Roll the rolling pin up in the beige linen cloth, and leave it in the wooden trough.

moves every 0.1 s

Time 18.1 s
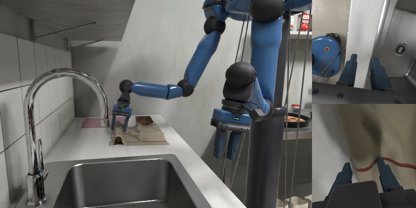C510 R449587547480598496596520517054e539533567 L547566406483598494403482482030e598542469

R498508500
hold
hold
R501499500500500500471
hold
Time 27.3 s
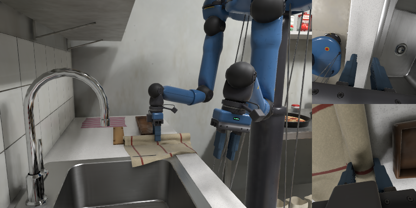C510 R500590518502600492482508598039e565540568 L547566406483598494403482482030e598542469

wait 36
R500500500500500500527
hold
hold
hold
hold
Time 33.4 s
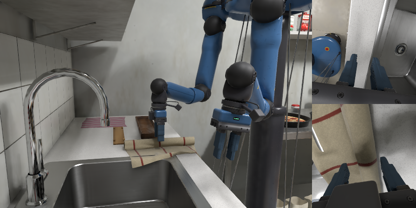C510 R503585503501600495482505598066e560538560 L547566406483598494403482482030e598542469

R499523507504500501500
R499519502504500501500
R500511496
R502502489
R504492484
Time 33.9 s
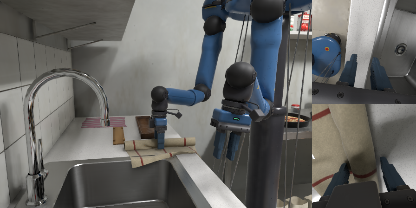C510 R503591501500600500482500598066e559538559 L547566406483598494403482482030e598542469

R504483481
R504482477
R504486474
R505491473
R505495473
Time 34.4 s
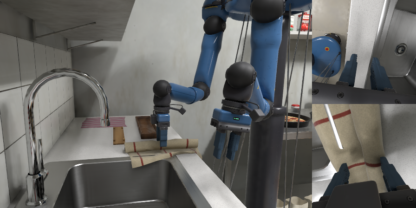C510 R505584488500600500482500598067e556535551 L547566406483598494403482482030e598542469

R504499477
R503501485
R500498499
R498494512
R496501520
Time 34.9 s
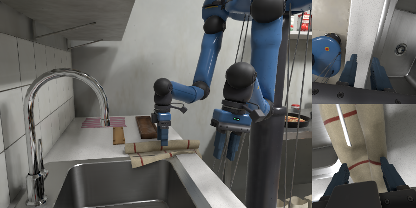C510 R506582486500600500482500598066e555534548 L547566406483598495403482482030e598542469

R496514523
R498521517
R499521509
R500514503
R500506500
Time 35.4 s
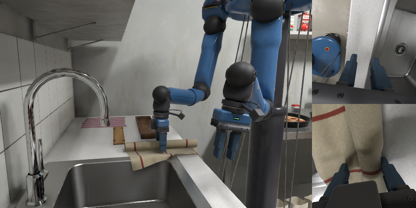C510 R505591492500600500482500598067e557536553 L547566406483598494403482482030e598542469

hold
R500500500500500500460
R500499500500500500460
R500499500500500500460
R500500500500500500467
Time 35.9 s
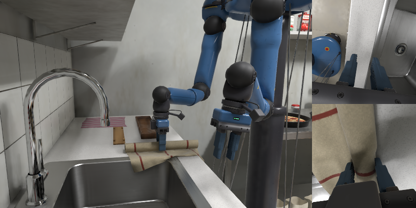C510 R505591492500600500482500598040e557536553 L547566406483598494403482482030e598542469

hold
hold
hold
hold
R499498508
R497496518
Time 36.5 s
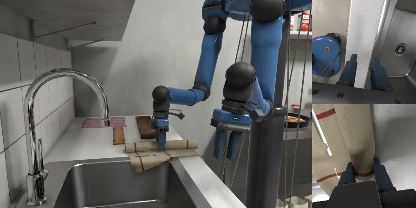C510 R505591494500600500482500598039e557536554 L547566406483598494403482482030e598542469

R495496529
R494497537
R493498540
R494499538
R495502528
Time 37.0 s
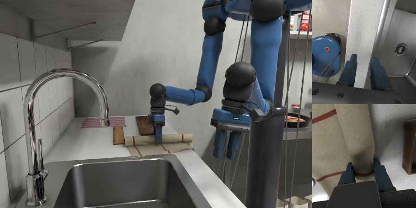C510 R501590514500600500482500598039e562540564 L547566406483598494403482482030e598542469

R497504518501501500527
R498502509
R500500503500500500500
hold
hold
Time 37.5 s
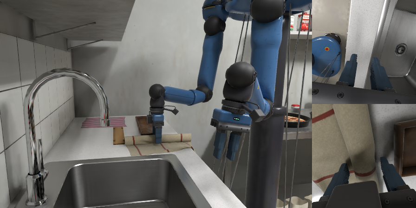C510 R500591517500600500483500598066e563540566 L547566406483598494403482482030e598542469

R500500500
hold
hold
R500500499
R501501494
R502501488
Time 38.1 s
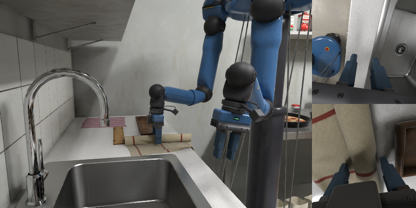C510 R500591516500600500482500598066e563540565 L547566406483598494403482482030e598542469

R503494483
R504486479
R504483476
R505486474
R505491472
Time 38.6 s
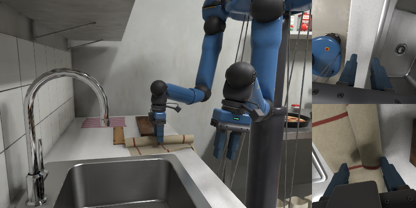C510 R502585505500600500483500598067e559538559 L547566406483598494403482482030e598542469

R505495472
R504500478
R503502485
R501499497
R498497508
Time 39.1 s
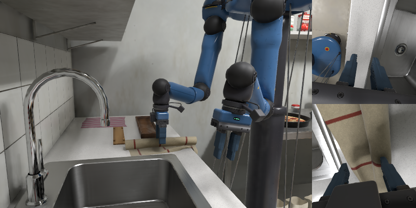C510 R504583495500600501482499598066e557536554 L547566406483598494403482482030e598542469

R497497518
R497501521
R498512517
R498521509
R499521504
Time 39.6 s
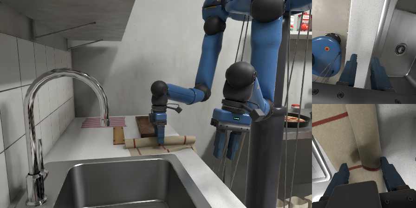C510 R503587503500600500483500598067e559538559 L547566406483598494403482482030e598542469

R500516500
R501508494
R502501489
R503491484
R504484480
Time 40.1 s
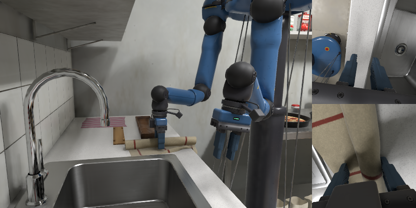C510 R503590499500600500483500598067e558538557 L547566406483598494403482482030e598542469

R504483476 L500500500
R504486475
R504491473
R505496473
R504500478
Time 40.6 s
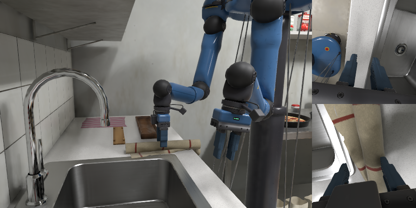C510 R506584485500600500483500598067e555534548 L547566406483598494403482482030e598542469

R503500485
R500495499
R498491512
R497501521
R496515523
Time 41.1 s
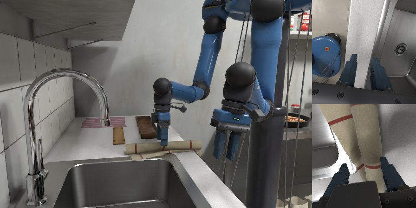C510 R506582485500600500482500598066e555535549 L547566406483598495403482482030e598542469

R497522516
R499521508
R500512503
R500504500
hold
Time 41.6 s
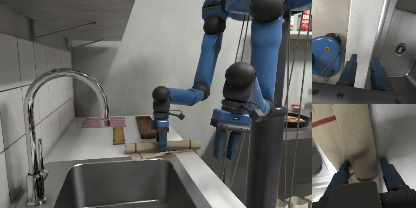C510 R505591491500600500483500598066e556536552 L547566406483598494403482482030e598542469

R500499500500500500460
R500499501500500500460
R500500500500500500460
hold
R500500500500500500470
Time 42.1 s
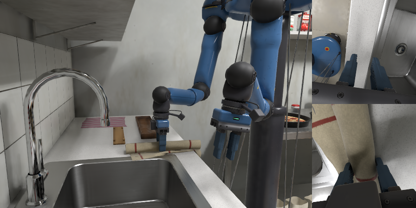C510 R505591491500600500483500598041e556536552 L547566406483598494403482482030e598542469

hold
R500499500
R500494500
R500487500
R500478500
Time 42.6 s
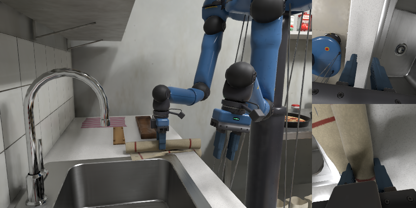C510 R505589491500600500483500598040e556536552 L547566406483598494403482482030e598542469

R501472500
R501475500
R500483500
R500492500
R500497500
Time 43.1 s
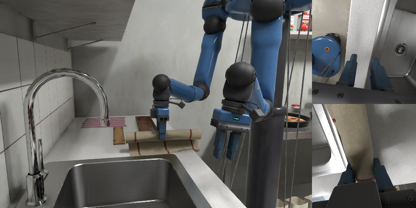C510 R505579491500600500483500598040e556535551 L547566406483598494403482482030e598542469

hold
hold
R496501502
R492503506
R485506511
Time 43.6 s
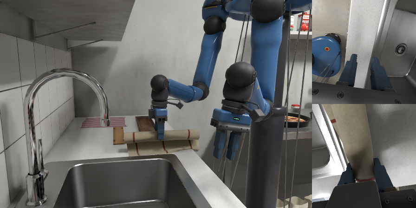C510 R502580493500600500482500598040e555535551 L547566406483598494403482482030e598542469

R479510515
R476511517
R477512517
R482512516500500501500
R487511514
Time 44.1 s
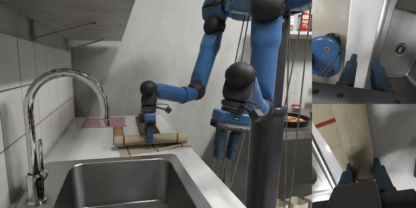C510 R491587502500600500483500598040e551535554 L547566406483598494403482482030e598542469

R492510513
R495509511
R498508508
R499506506500500500512
hold
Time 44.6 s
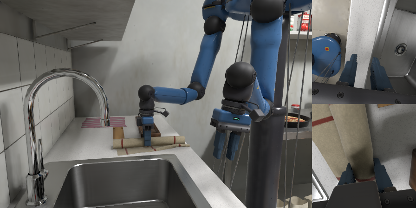C510 R488591506500600500483500598040e551535556 L547566406483598494403482482030e598542469

hold
hold
hold
hold
R500498500
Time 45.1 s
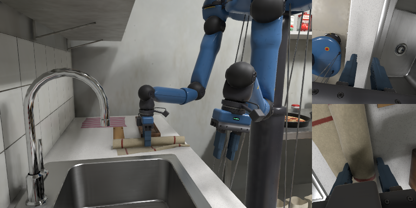C510 R489591506500600500483500598052e551535556 L547566406483598494403482482030e598542469

R500489500
R500480501
R499475509
R497476519
R495487529
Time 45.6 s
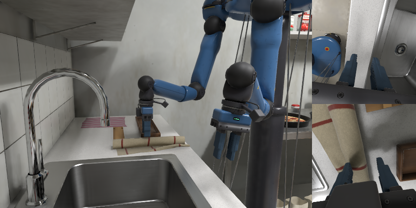C510 R487580512500600500482500598052e551536557 L547566406483598495403482482030e598542469

R495500533
R497513524
R498519509
R500513498
R501503490
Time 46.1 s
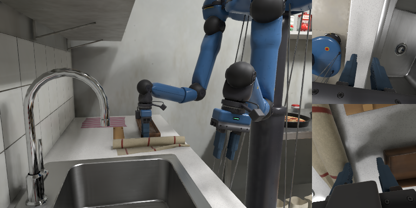C510 R486586519500600500483500598051e553537562 L547566406483598494403482482030e598542469

R503496483
R504494479
R505495477
R505498475
R504502475496500499500
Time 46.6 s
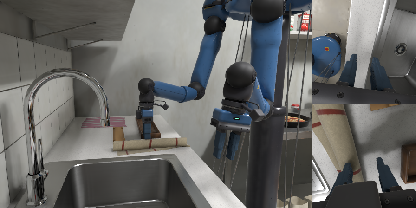C510 R488583507500600499482501598051e551536556 L547566406483598494403482482030e598542469

R504505475492500498500
R505510476488500498500
R505514478485500497500
R503516485487500497500
R501515492492500499473
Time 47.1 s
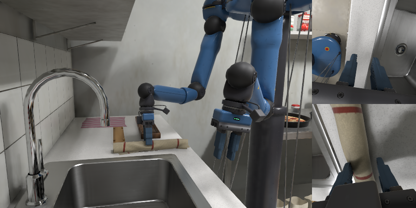C510 R490588495504597476483524596052e551536557 L547566406483598495403482482030e598542469

R500508496
R501502499499500500500
hold
hold
hold
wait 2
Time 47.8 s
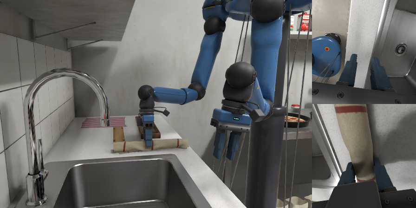C510 R491589495504597475483526595040e552536558 L547566406483598494403482482030e598542469

R500495501501500500500
R500490503502500500500
R499482506504498501500
R500478511505495501500
R500479522506488502500
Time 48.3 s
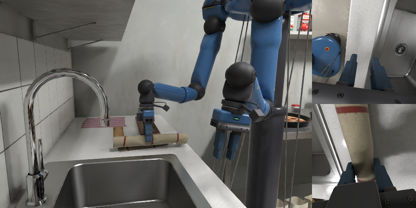C510 R490584497504598479480521596040e551536557 L547566406483598494403482482030e598542469

R501483534507481502500
R502487540507478502500
R502489542507477503500
R501490543507476503500
R501490543506476504500
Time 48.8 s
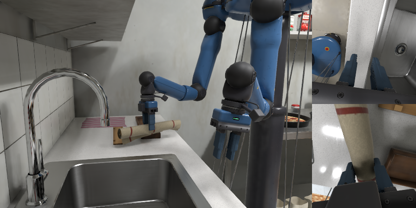C510 R491576518504600494442507581040e555538562 L547566406483598494403482482030e598542469

R501492544505476504500
R501495546504476504500
R501497547503475503500
R501499548503475503500
R501501549502475503500
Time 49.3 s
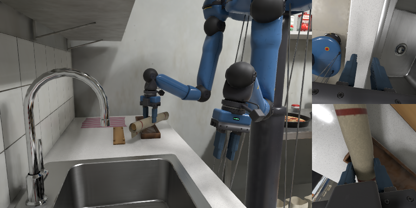C510 R491574541498600500414498551040e563540571 L547566406483598495403482482030e598542469

R501501549502475503500
R501501549502475503500
R501501549501476503500
R501501547501477503500
R501501544501478503500
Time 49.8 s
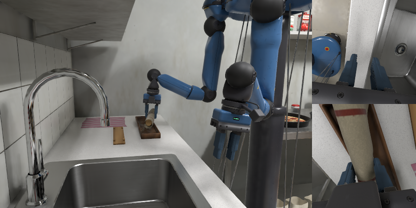C510 R491575570492600500400492503040e572542576 L547566406483598495403482482030e598542469

R501501533501483502500
R500500521500489502500
R500499510500495501500
hold
hold
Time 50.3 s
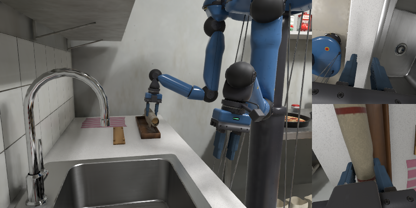C510 R492575580490599498402489485040e574542577 L547566406483598494403482482030e598542469

hold
hold
hold
hold
hold
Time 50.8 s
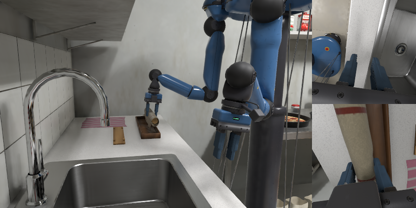C510 R492575580490599498402489485040e574542577 L547566406483598494403482482030e598542469

hold
hold
hold
hold
hold
hold
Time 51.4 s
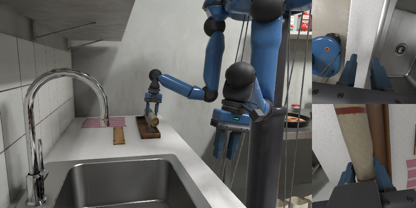C510 R492575580490599498402489485040e574542577 L547566406483598494403482482030e598542469

R498506499
R494512499
R489515498500500502500
R486516498500500503500
R486515498499500505500
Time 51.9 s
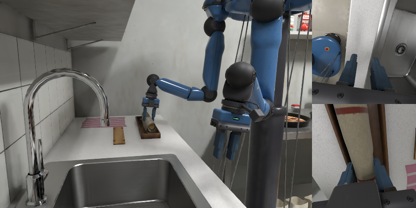C510 R487582579488599498402487485040e572542577 L547566406483598494403482482030e598542469

R486513498499500508500
R489511498499499511500
R492508498498499513500
R495504499498500511500
R497501500499500508500
